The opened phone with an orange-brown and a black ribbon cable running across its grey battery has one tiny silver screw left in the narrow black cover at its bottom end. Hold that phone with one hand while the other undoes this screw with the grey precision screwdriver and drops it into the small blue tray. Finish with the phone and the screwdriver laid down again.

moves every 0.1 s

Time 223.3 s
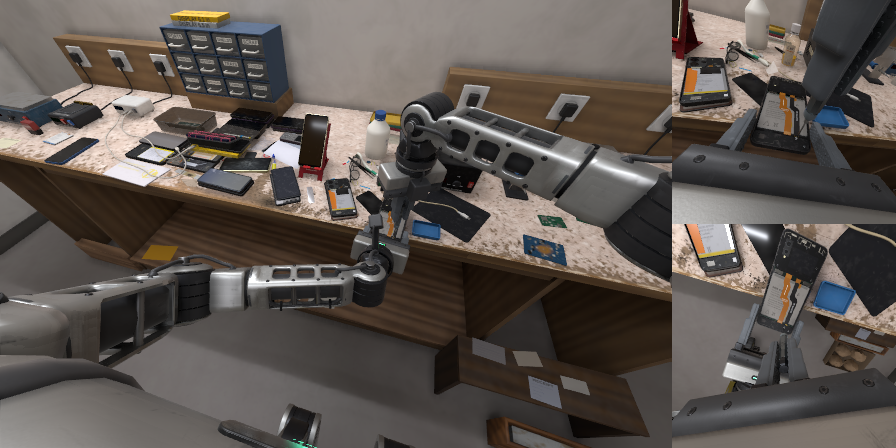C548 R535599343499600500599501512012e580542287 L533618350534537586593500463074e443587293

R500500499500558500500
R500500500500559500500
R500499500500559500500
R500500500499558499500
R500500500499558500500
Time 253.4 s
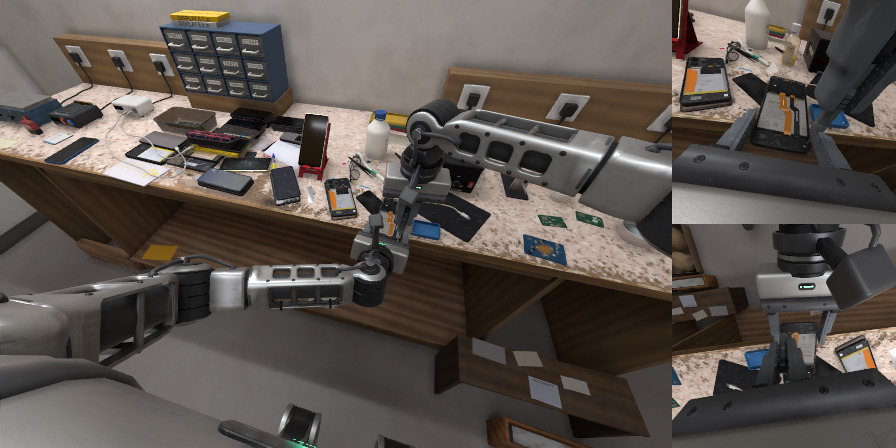C548 R537601341500600500400500507012e583537286 L533618350534537587593501464074e443587293

R500501500500446500500
R500498500500466500500
R500496500500492500500
R500496500500522500500
R500497500500546500500
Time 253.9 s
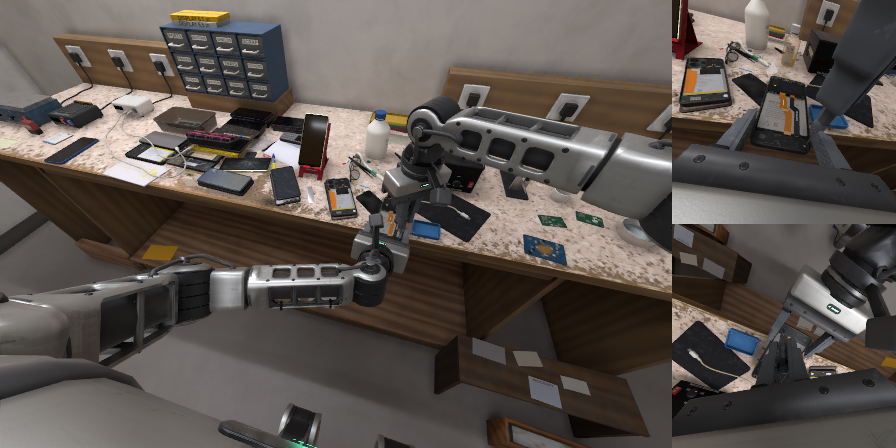C548 R537600341500600500404500471012e583536286 L533617350534537586593500463074e443587294

R500499500500556500500
R500500500499558500500
R500500500499559500500
R500499500500558500500
R500500500500558500500
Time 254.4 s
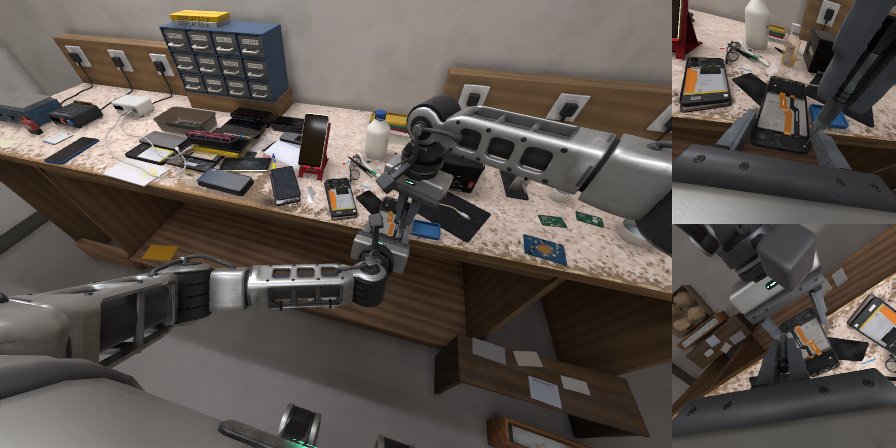C548 R537599341500600500429500570012e583537286 L533617350534537586593500463074e443587293

R500500500500559500500
R500500500500559500500
R500500499500558500500
R500500499500558500500
R500500500500558500500
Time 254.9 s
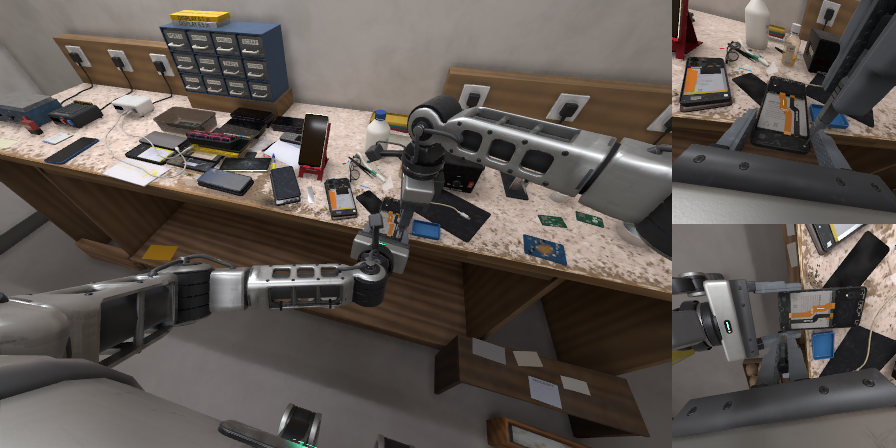C548 R537599341499600500530500595012e584538286 L533617350534537586593500463074e443587293

R500500500500558500500
R500500500500559500500
R500500500499559500500
R500499500499558500500
R499499500500558499500
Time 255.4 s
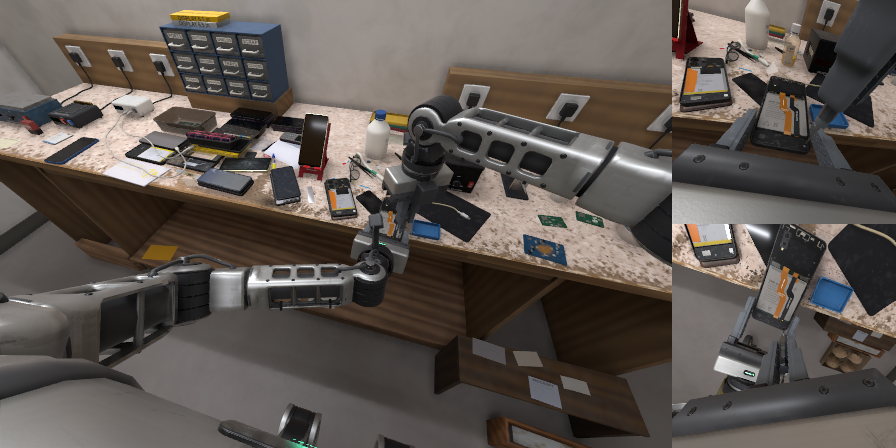C548 R537599341499600500599501516012e583539286 L533617350534537586593500463074e443587293

R499500499500558499500
R499501499500558500500
R500500500500559500500
R500500501500559500500
R500500500500558500500
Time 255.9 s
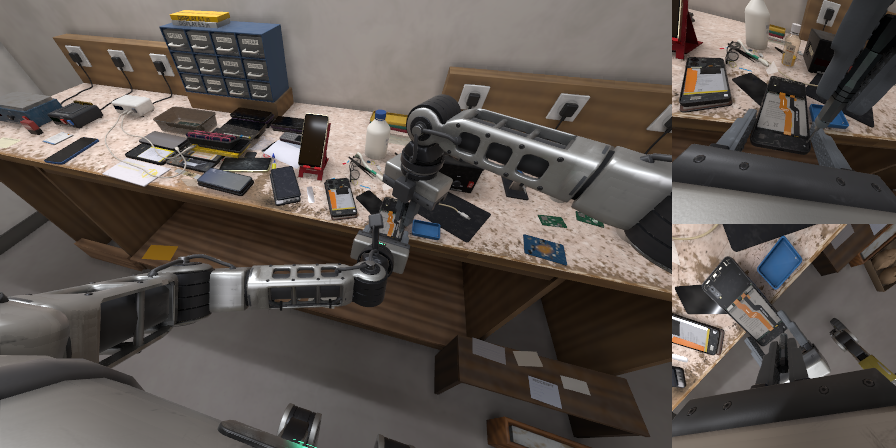C548 R537599341500600500559500420012e583541285 L533617350534537586593500463074e443587293

R500500500500558500500
R500499500499559500500
R500500500499559500500
R500500500500554500500
R500500500500534500500
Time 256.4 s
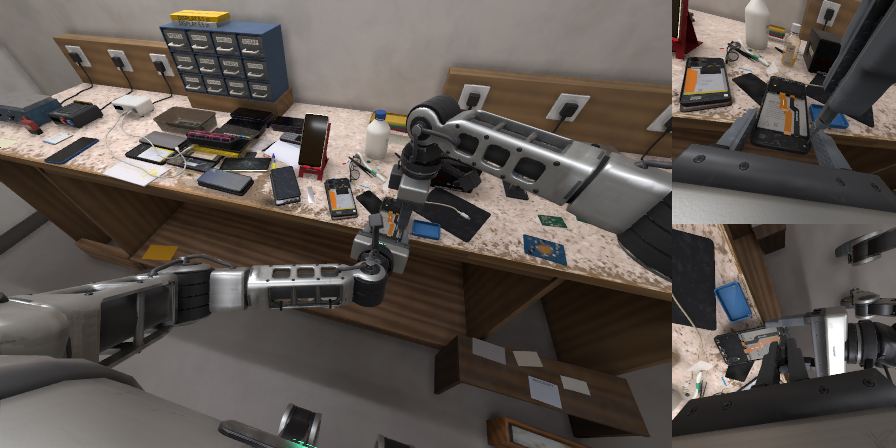C548 R537599341500600500458500409012e583543285 L533617350534537586593500463074e443587293

hold
R500500500500502500500
hold
hold
R500501500
R500503500
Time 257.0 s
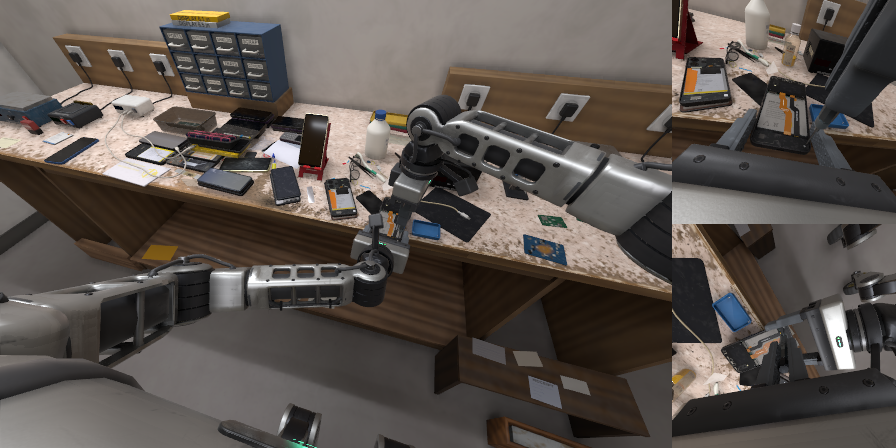C548 R537600341500600500448500415012e583543285 L533617350534537586593500463074e443587293

R500504500
R500504500500496500500
R500502500500476500500
R500501499500454500500
R500501499500444500500
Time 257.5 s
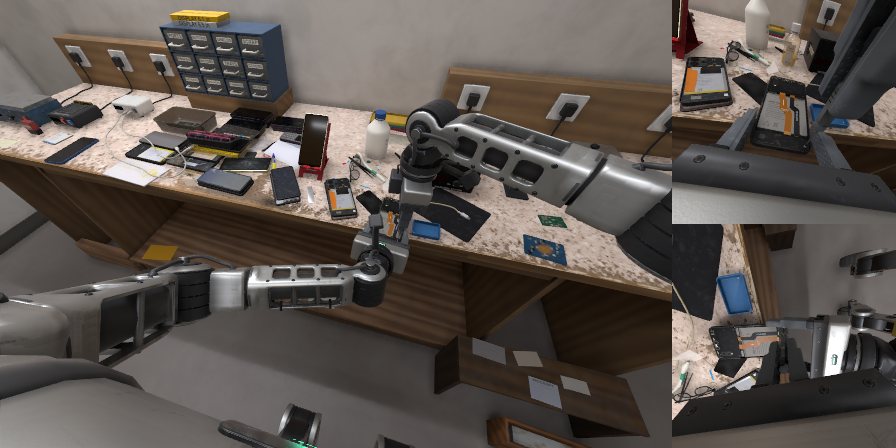C548 R537601341500600500492500400012e583543285 L533618350534537586593501464074e443587293

R500501500501442500500
R500501500501441500500
R500501499500441500500
R500501499500442500500
R500501500500442500500
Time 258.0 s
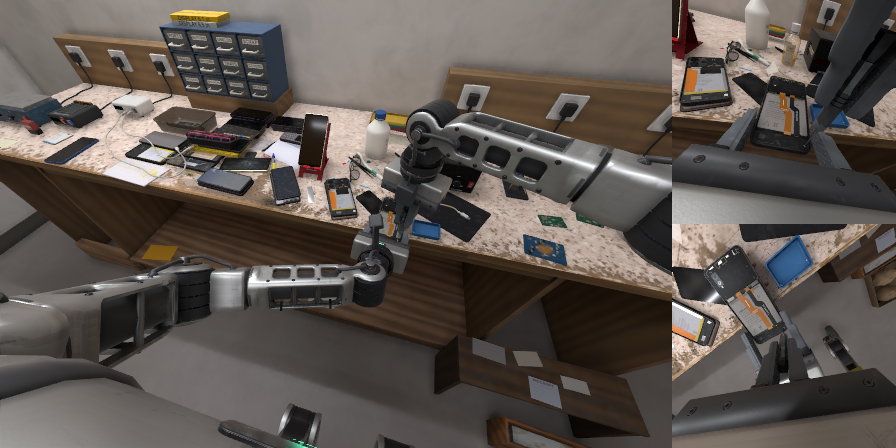C548 R537601341500600500585500447012e583541285 L533618350534537586593501464074e443587293

R500501500500442500500
R500501500500441500500
R500501500500441500500
R500501500500442500500
R500501499500442501500
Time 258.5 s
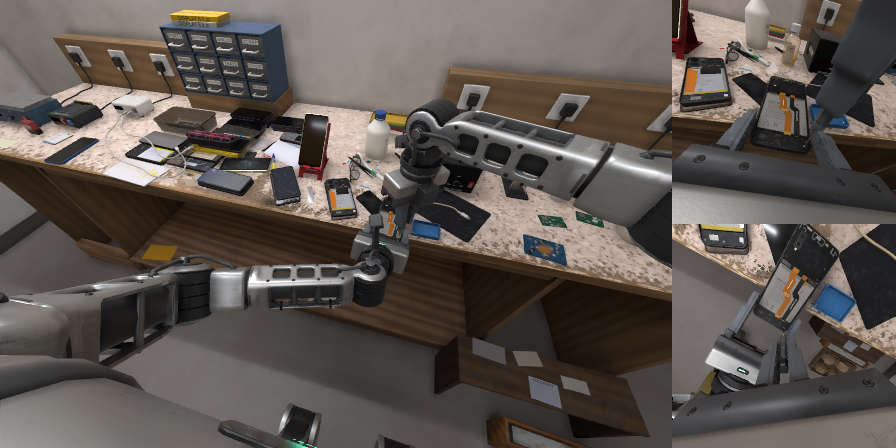C548 R537601341500600500586500551012e583539286 L533618350534537587593501464074e443587293

R500501499500441501500
R500501500500441500500
R500501500500442500500
R500501500500442500500
R500501500500442500500
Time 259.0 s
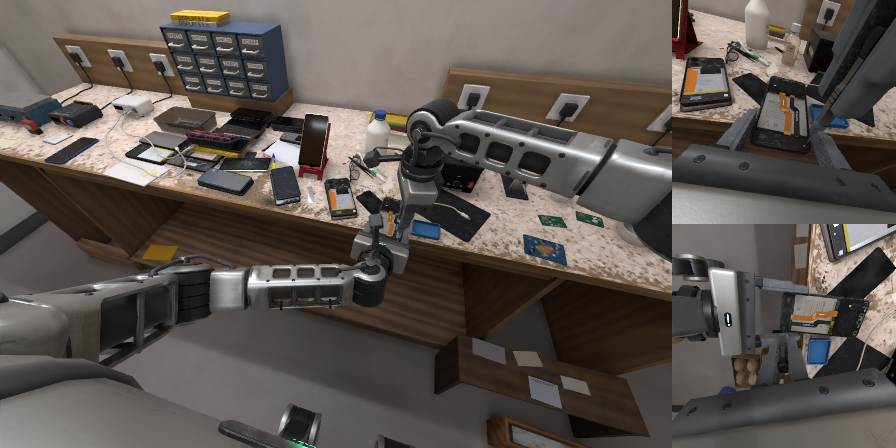C548 R537600341500600500493500600012e583538286 L533618350534537586593501463074e443587293

R500501500500441500500
R500501500500441500500
R500501499500442500500
R500501499500442500500
R500501500500442500500
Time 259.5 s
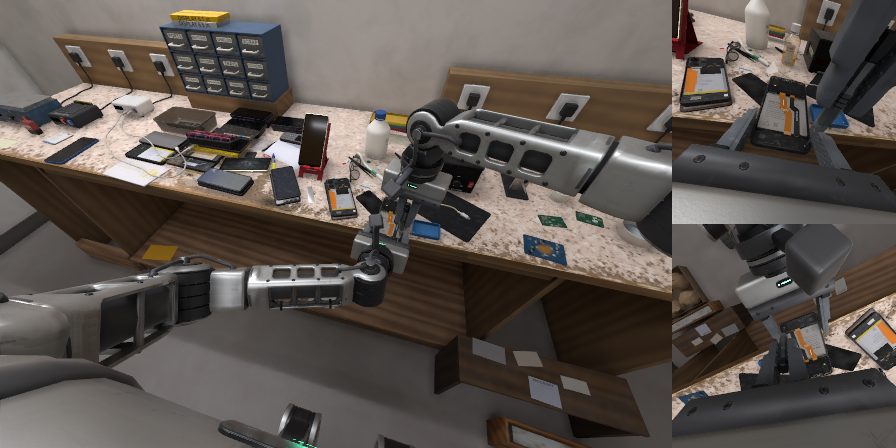C548 R537601341500600500408500540012e583537286 L533618350534537586593501463074e443587293

R499501500500441500500
R499501500500441500500
R499500500500446500500
R500498500500466500500
R500496500500491500500
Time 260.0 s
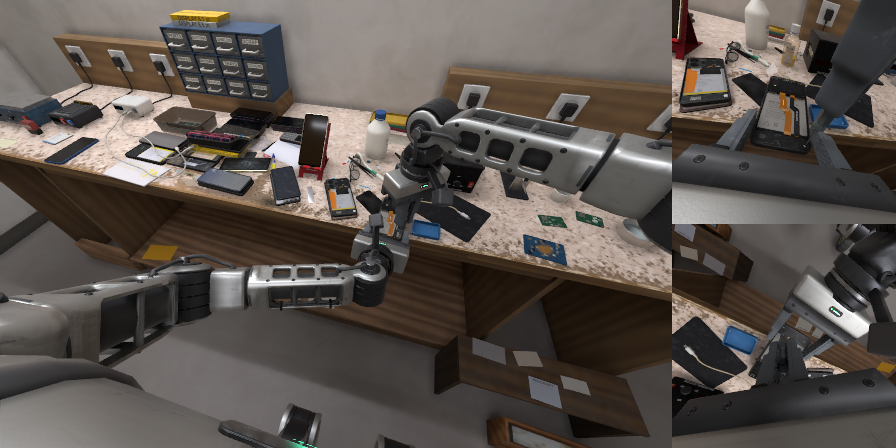C548 R537600341500600500410500457012e583536286 L533617350534537587593500463074e443587293

R500496500500522500500
R500497500500547500500
R500499500500557500500
R500500500500558500500
R500500500500558500500
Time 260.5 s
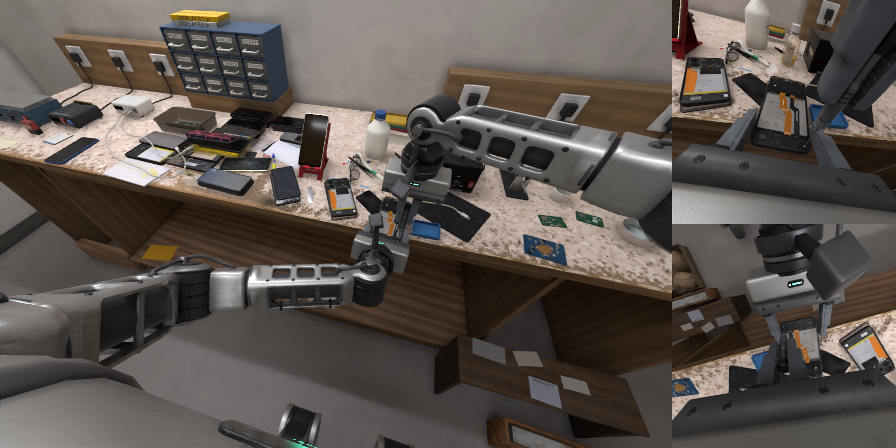C548 R537599341500600500410500544012e583536286 L533617350534537586593500463074e443587293

R500500500500558500500
R500500500500558500500
R500500500500558500500
R500500500500558500500
R500500499500559500500
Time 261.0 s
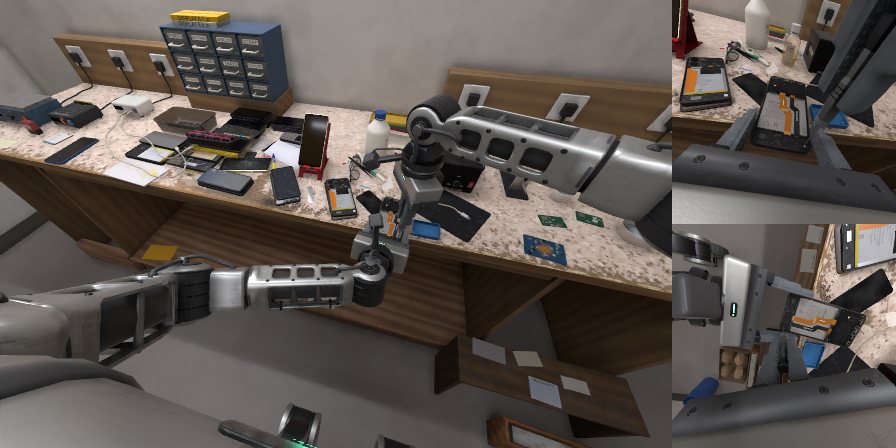C548 R537599341500600500498500600012e583537286 L533617350534537586593500463074e443587293

R500500499500559500500
R500500500500558500500
R500500500500558500500
R500500500500558500500
R500499500500558500500
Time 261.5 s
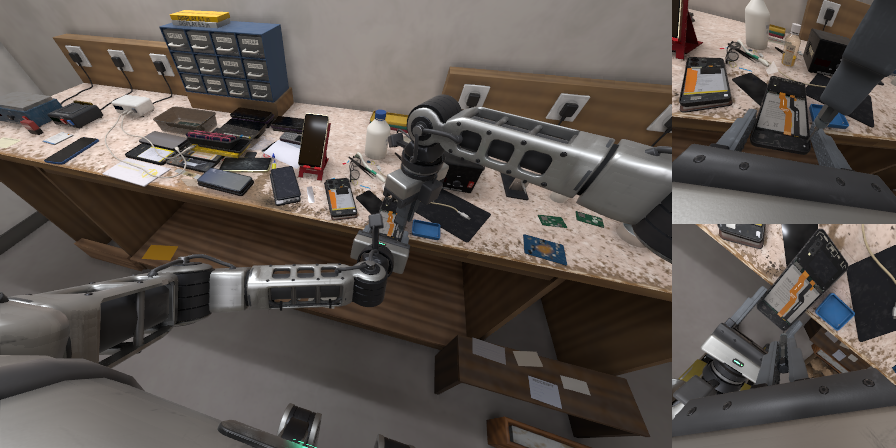C548 R537599341500600500588500548012e583538286 L533617350534537586593500463074e443587293

R500499500500559500500
R500500500500559500500
R500500499500558500500
R500500499499558500500
R500500500499559500500
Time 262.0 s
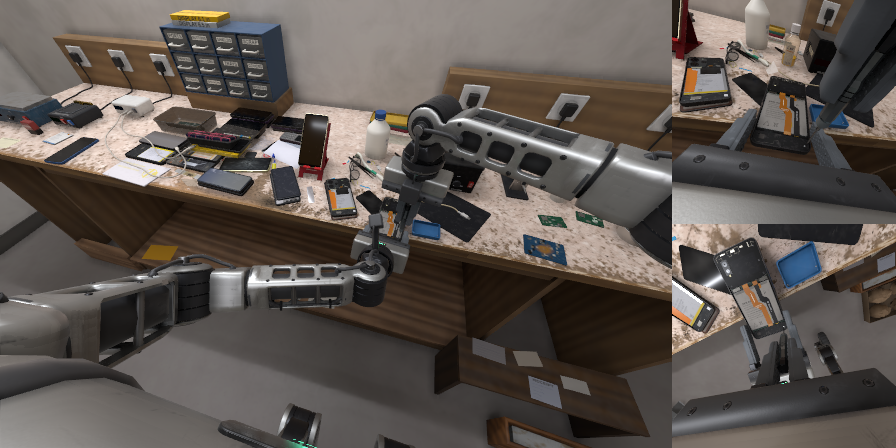C548 R537599341499600500582500443012e584540285 L533617350534537586593500463074e443587293

R499500501500559500500
R499500500500558500500
R500500500500558500500
R500500500499558500500
R500500500499558500500
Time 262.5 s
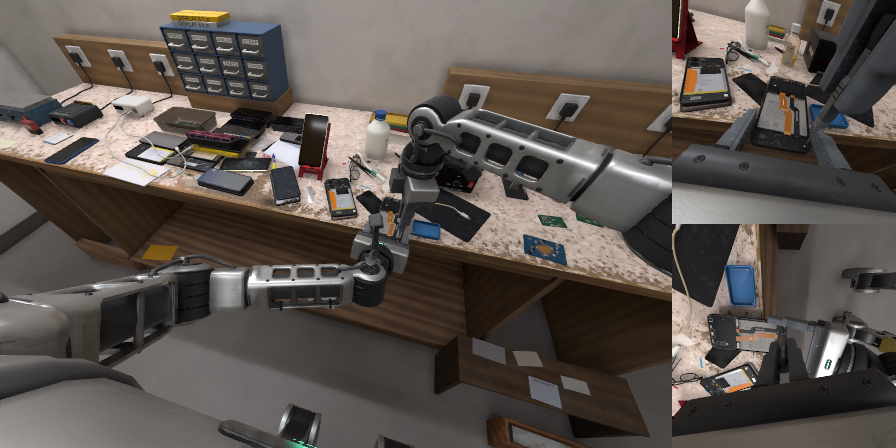C548 R537599341499600500487500401012e583542285 L533617350534537586593500463074e443587293

R500500500500555499500
R500500500500534499500
R500500500500512500500
hold
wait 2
R500501500
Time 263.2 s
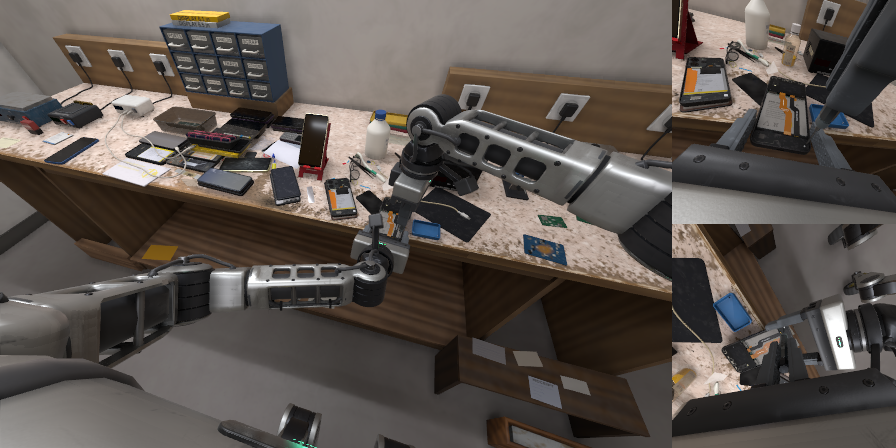C548 R537599341500600500448500414012e583542285 L533617350534537586593500463074e443587293

R500503500
R499504500
R499503499500496500500
R500502499500476500500
R500501500500454500500
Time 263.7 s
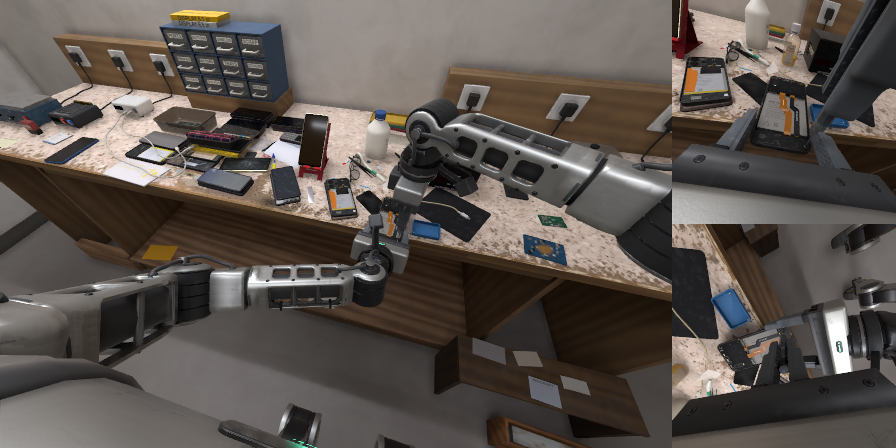C548 R537601341500600500462500408012e583543285 L533618350534537586593500464074e443587293

R500501500500444500500
R500501500500442500500
R501501499500442500500
R500501499500442500500
R500501500500442501500
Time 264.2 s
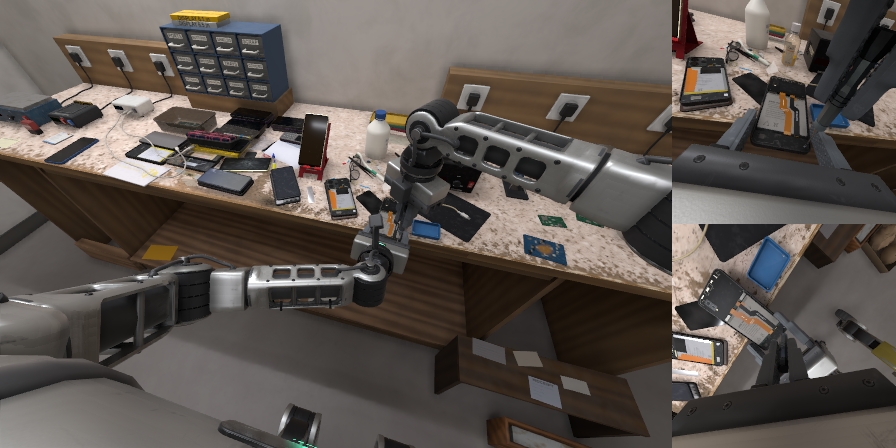C548 R537601341500600500563500422012e583541285 L533618350534537586593501463074e443587293

R500501500500441501500
R501501500501441500500
R500501500501442500500
R500501500500442500500
R500501499500441500500
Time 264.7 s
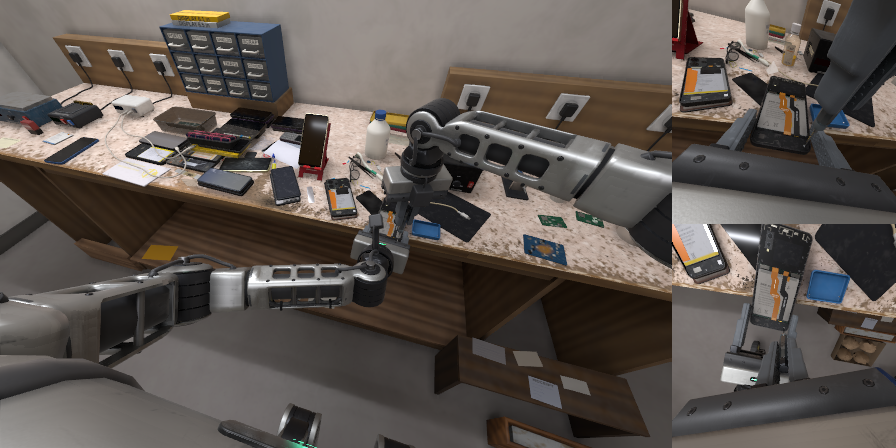C548 R537601341500600500598500521012e583539286 L533618350534537587593501464074e443587293

R500501499500441500500
R500501499500442500500
R500501500500442500500
R500501500500441500500
R500501500500441500500
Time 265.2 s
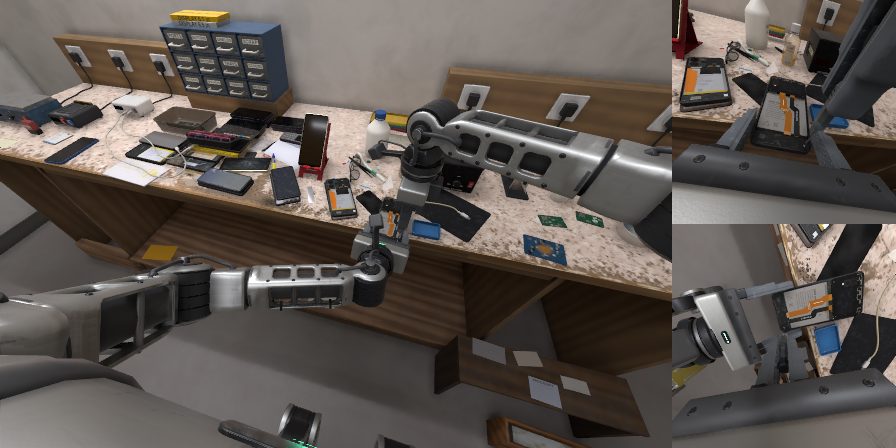C548 R537600341500600500526500597012e583538286 L533618350534537586593501463074e443587293

R500501500500442500500
R500501500500442500500
R499501499500442500500
R499501499500442500500
R500501500499441500500
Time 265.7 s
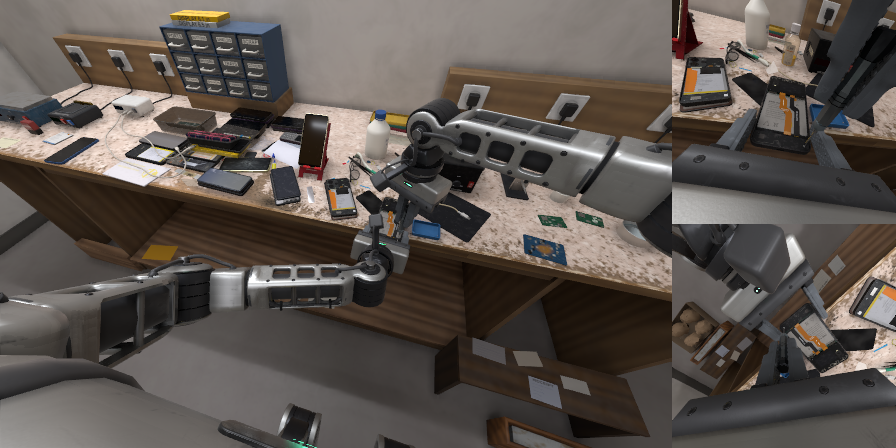C548 R537600341500600501426499567012e583537286 L533618350534537586593501463074e443587293

R500501500499441500500
R499501500500442500500
R499501500500442500500
R500500500500445500500
R500498500500466500500
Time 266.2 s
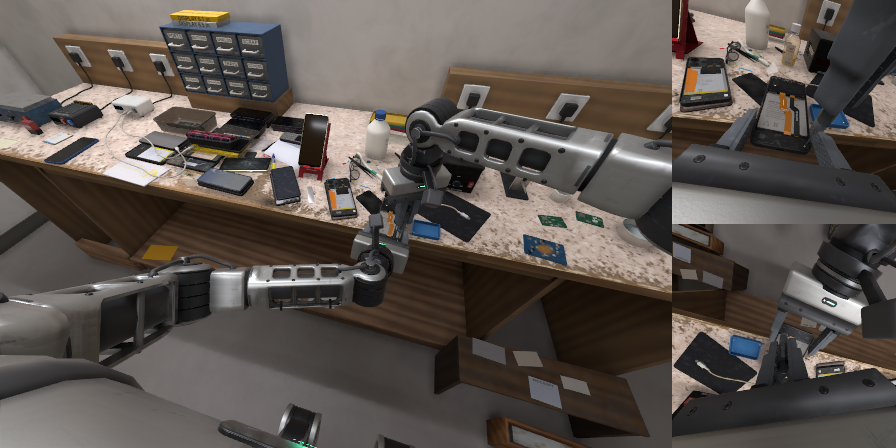C548 R537600341500600500406500467012e583536286 L533618350534537587593500464074e443587293

R500496500500492500500
R500496500500522500500
R500497500500546500500
R500499500500556500500
R500500500500558500500
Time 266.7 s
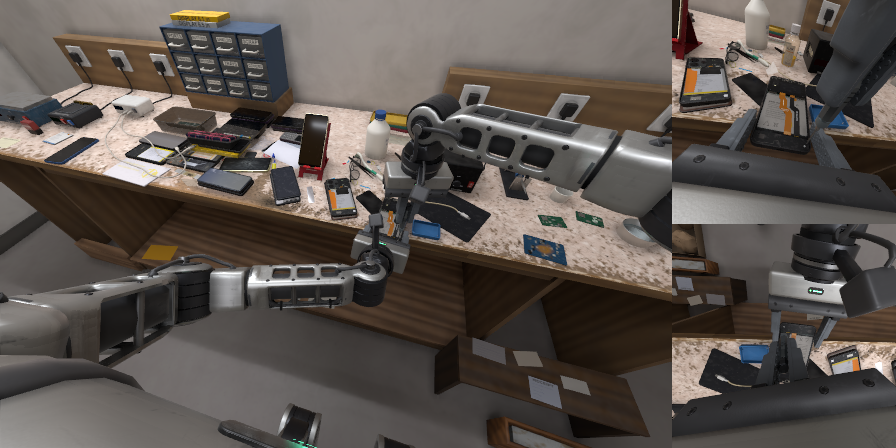C548 R537599341500600500401500512012e583536286 L533617350534537586593500463074e443587294

R500500500500558500500
R500500499500558500500
R500500499500559500500
R500500500500559500500
R500500500500558500500
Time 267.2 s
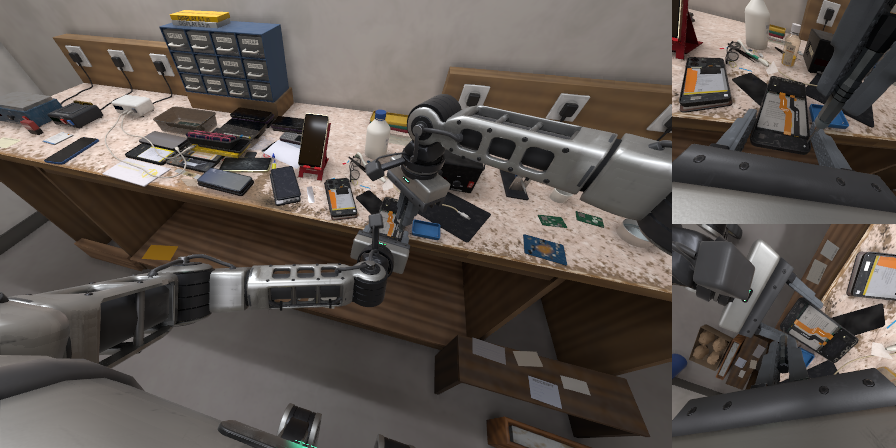C548 R537599341500600500466500594012e583537286 L533617350534537586593500463074e443587293

R500500500500558500500
R500500500500558500500
R500500500500558500500
R500500499500559500500
R500499499500559500500
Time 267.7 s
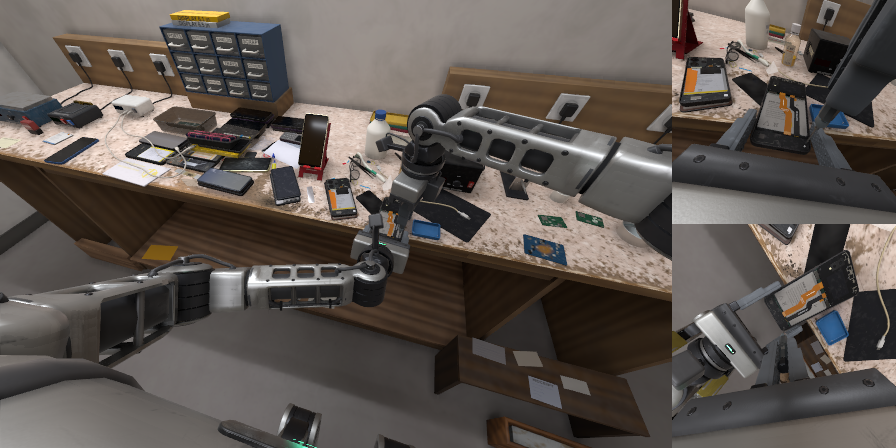C548 R537599341500600500568500573012e584538286 L533617350534537586593500463074e443587293

R500499500500558500500
R500500500499558500500
R500500500499558500500
R499500500500559500500
R499500500500559500500
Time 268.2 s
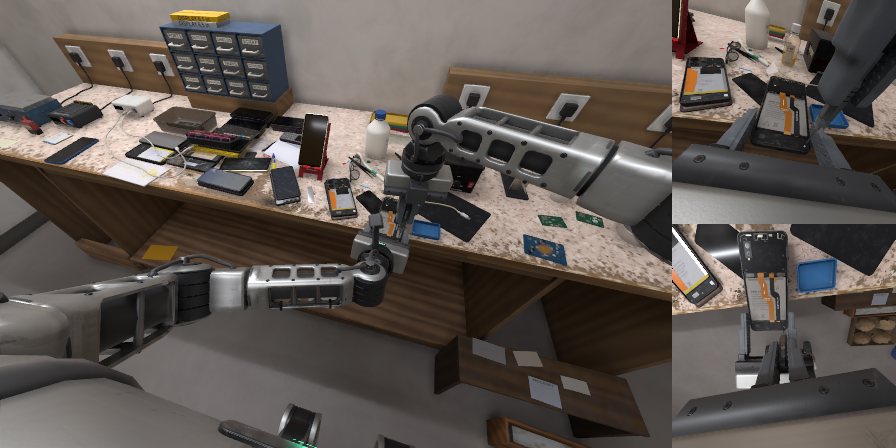C548 R537599341499600500596501473012e583539286 L533617350534537586593500463074e443587293

R500500500500558500500
R500500500499558499500
R500500500499558500500
R500500500500558500500
R500500500500559500500
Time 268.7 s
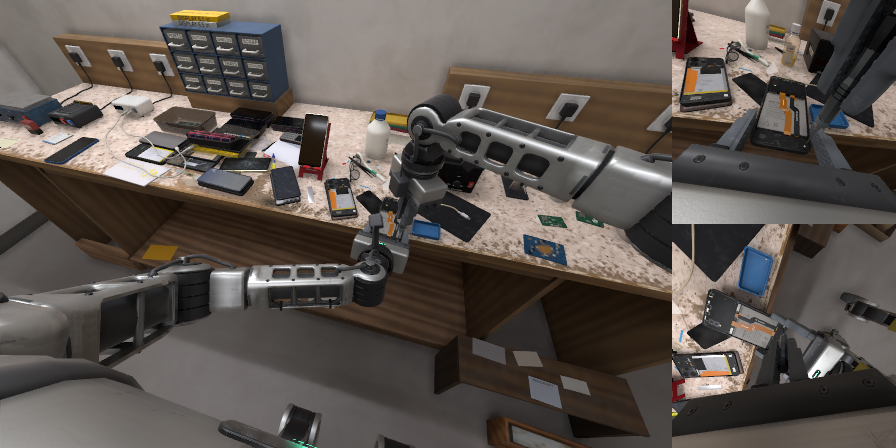C548 R537599341499600500520500402012e583541285 L533617350534537586593500463074e443587293

R500500500500559500500
R500500500500554500500
R500500500500534500500
hold
R500500500499502500500
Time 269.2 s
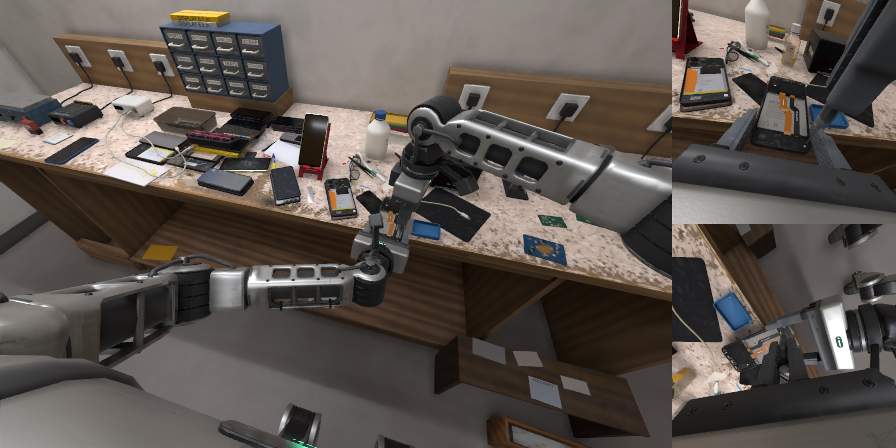C548 R537599341500600500448500414012e583542285 L533617350534537586593500463074e443587293

hold
R499499500500500500500
hold
R500500500
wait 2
R500501500
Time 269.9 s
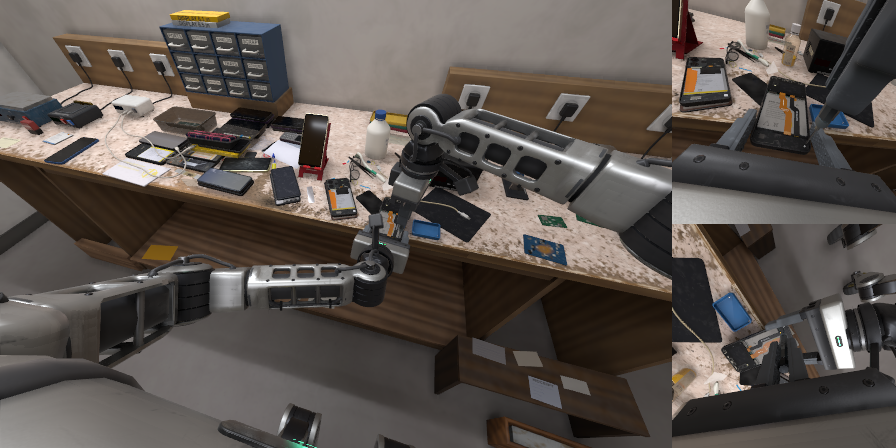C548 R537599341500600500448499415012e583542285 L533617350534537586593500463074e443587293

R500503500
R500504500
R500504500500496500500
R500502499500476500500
R500501499500454500500
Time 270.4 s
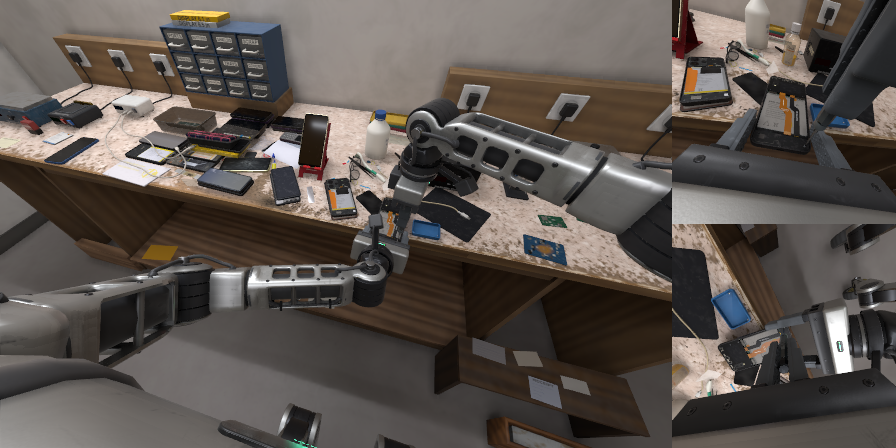C548 R537601341500600500462499408012e583543285 L533618350534537586593501464074e443587293

R500501500501444500500
R500501500501442500500
R500501499500441500500
R500501499500441500500
R500501500500442500500
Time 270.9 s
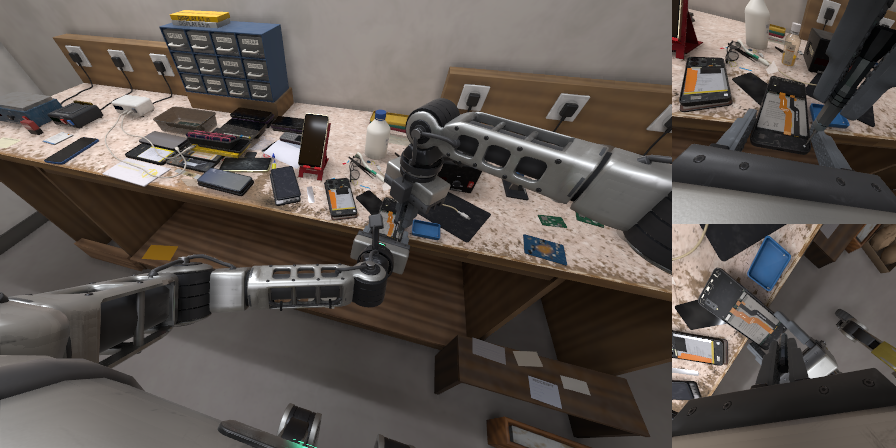C548 R537601341500600500564500423012e583541285 L533618350534537586593501463074e443587293

R501501500500442500500
R500501500500442500500
R500501500501442500500
R500501499500441500500
R501501499500441500500
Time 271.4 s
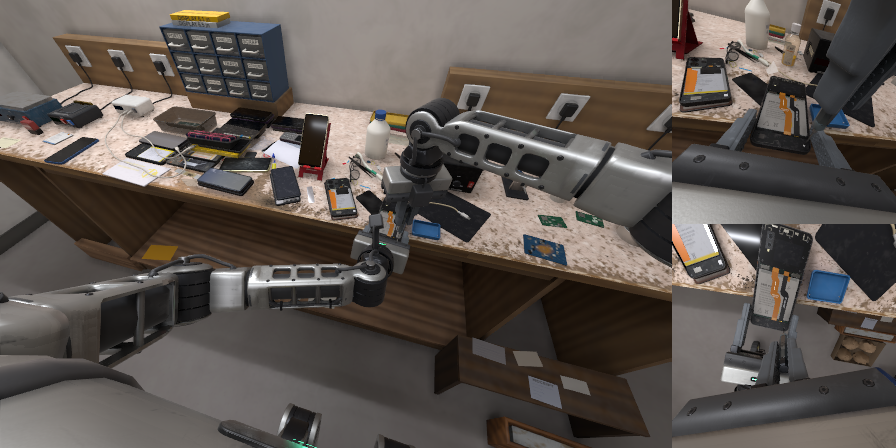C548 R537600341500600500598500521012e583539286 L533618350534537586593501463074e443587293

R500501500500442500500
R500501500500442500500
R500501500500441500500
R500501500500441501500
R500501500500442500500
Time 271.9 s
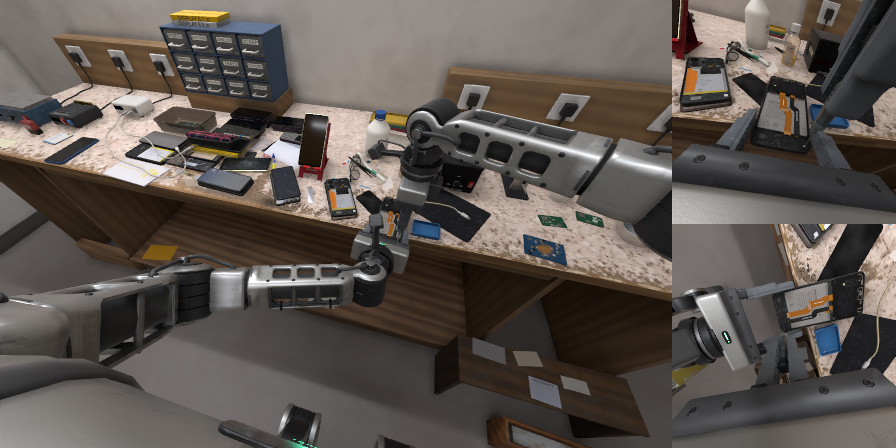C548 R537600341500600500526500597012e583538286 L533618350534537587593501464074e443587293

R500501500500442500500
R500501500500441500500
R500501500500441500500
R500501500500442500500
R500501499500442500500
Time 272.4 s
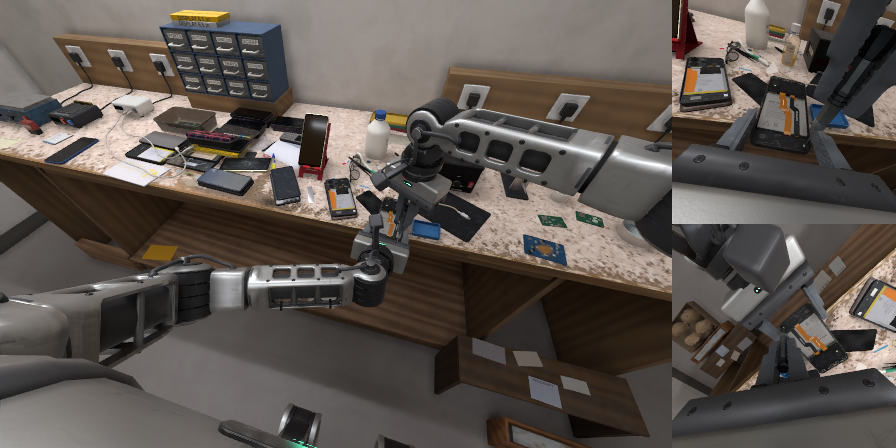C548 R537600341500600500426500567012e583537286 L533618350534537586593500463074e443587293

R500501499500442500500
R500501500500441500500
R500501500500441500500
R499500500500446500500
R500498500500466500500
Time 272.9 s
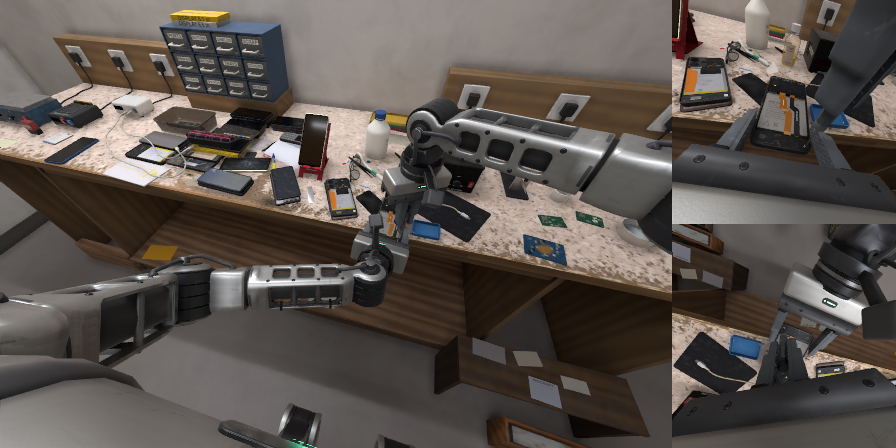C548 R537600341500600500406500467012e583536286 L533618350534537587593500464074e443587293

R500496500500492500500
R500496500500522500500
R500497500500546500500
R500499500500556500500
R500500500500558500500
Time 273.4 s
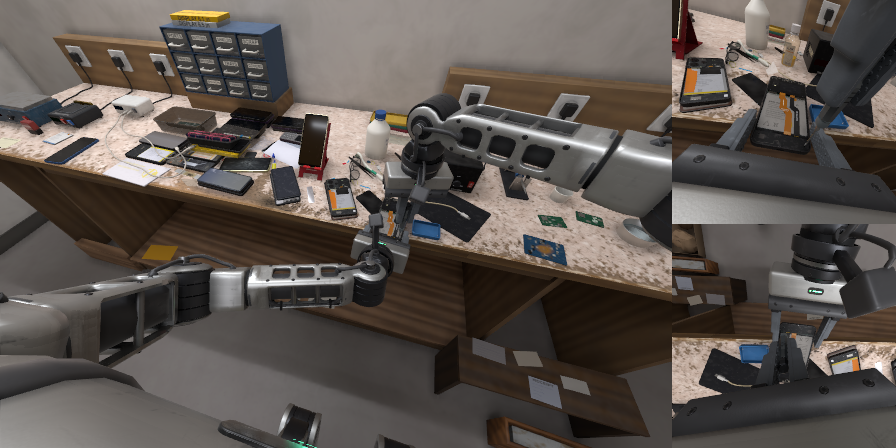C548 R537599341500600500401500512012e583536286 L533617350534537586593500463074e443587294

R500500500500558500500
R500500500500558500500
R500500500500559500500
R500500500500559500500
R500499500500558500500
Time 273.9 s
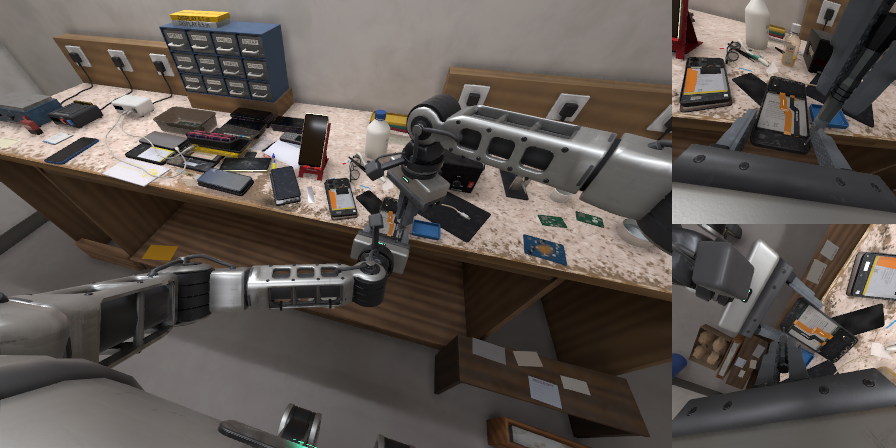C548 R537599341500600500466500594012e583537286 L533617350534537586593500463074e443587293

R501499499500558500500
R500500499500558500500
R500500500500558500500
R499500500500559500500
R499500500500559500500
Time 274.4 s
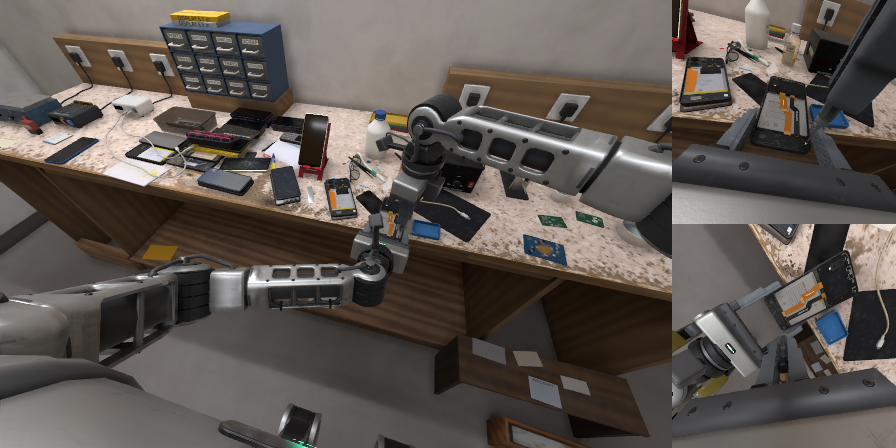C548 R537599341500600500568500573012e584538286 L533617350534537586593500463074e443587293

R500500500500558500500
R500500500500558500500
R500500499499559500500
R500500500499559500500
R500500500500558500500
